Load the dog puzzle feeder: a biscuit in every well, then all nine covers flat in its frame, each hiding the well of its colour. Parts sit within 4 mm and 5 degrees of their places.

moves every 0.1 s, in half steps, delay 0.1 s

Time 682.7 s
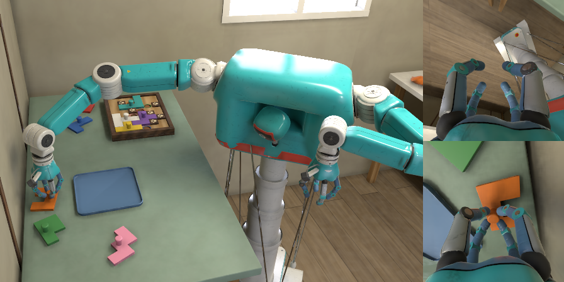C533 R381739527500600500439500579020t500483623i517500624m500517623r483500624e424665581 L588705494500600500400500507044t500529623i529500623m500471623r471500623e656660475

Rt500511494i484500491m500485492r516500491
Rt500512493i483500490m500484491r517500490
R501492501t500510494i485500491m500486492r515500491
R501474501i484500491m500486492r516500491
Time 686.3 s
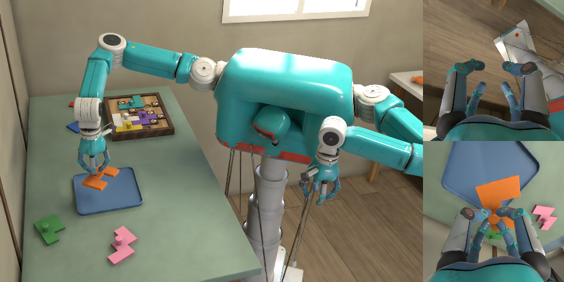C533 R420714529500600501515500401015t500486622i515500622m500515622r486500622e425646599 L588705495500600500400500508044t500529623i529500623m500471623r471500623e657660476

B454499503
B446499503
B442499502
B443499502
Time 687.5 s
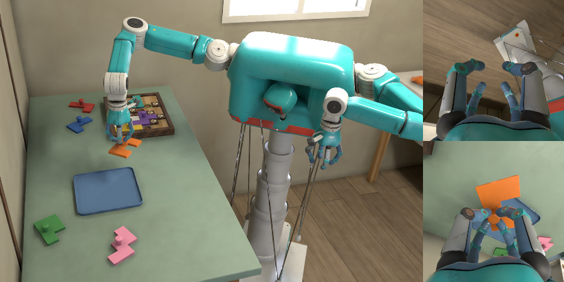C533 R432714573500600500514500401015t500486622i514500622m500515622r486500622e438646642 L600705537500600500400500509044t500529623i529500623m500471623r471500623e669660518

B501498457
L499498499 B501497450
R500498500500502500500i478501486m500480488r522501486 B501496443
L499498502 B501495438
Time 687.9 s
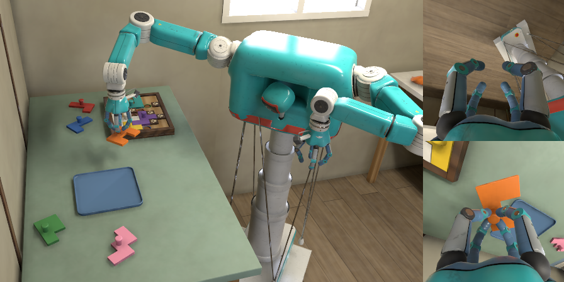C533 R428714593500600500501500400015t500486622i514500622m500515622r486500622e442646658 L590705535500600500402500521044t500529623i529500623m500471623r471500623e658660509

R500496503 B500493433
B500491429
B501489425
R499498502 B501486423
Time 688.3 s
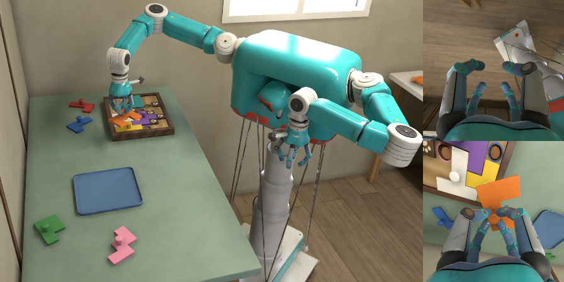C533 R427714625500600500479500402015t500486622i515500622m500515622r486500622e454645685 L573705535500600500409500541044t500529623i529500623m500471623r471500623e635660495

B500484425
B500481426
B500479423
L498498502 B500476426
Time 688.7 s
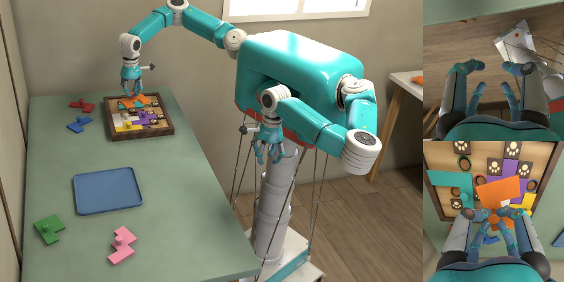C533 R433713661500600500456500410015t500486622i515500622m500515622r486500622e474645712 L553705539500600500422500562044t500529623i529500623m500471623r471500623e604660485

L498498502 B499474432
B499471434
B499469438
B498466446
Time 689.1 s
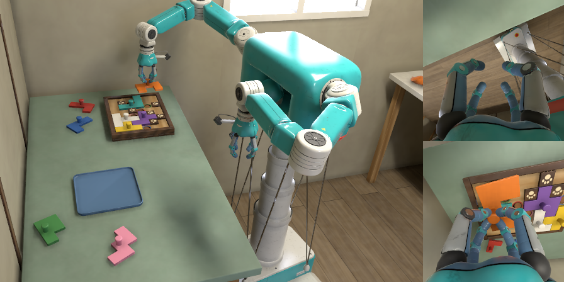C533 R446713693500600500437500423015t500486622i515500622m500515622r486500622e498645734 L534705546500600500438500579044t500529623i529500623m500471623r471500623e571660482

B497464454
B497462459
B497460465
R498498500 B497459473
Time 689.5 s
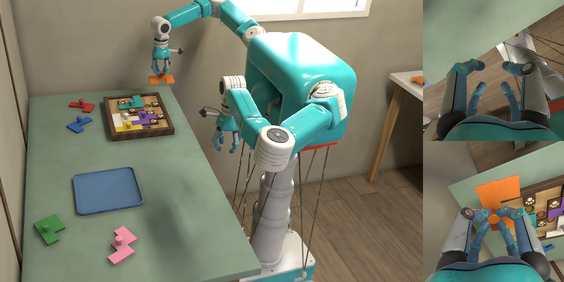C533 R458713711500600500426500433015t500486622i515500622m500515622r486500622e518645745 L523705553500600500451500587044t500529623i529500623m500471623r471500623e548660485

L502498500 B496458479
B496457482
L506496501 B498457484
B507456491
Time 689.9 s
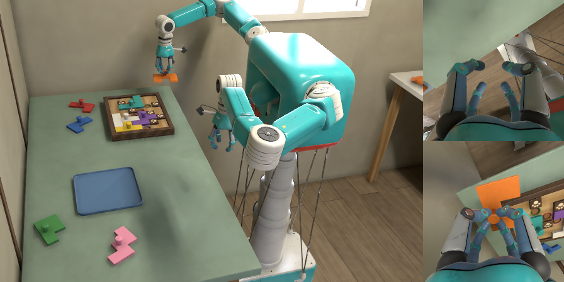C533 R462713715500600500423500436015t500486622i515500622m500515622r486500622e524646747 L522705555500600500454500589044t500529623i529500623m500471623r471500623e542660486

R498500501 B522456511
R491502496500498500500 L493500498 B537458539
R489500491 B548460554
R496498493 B555462562
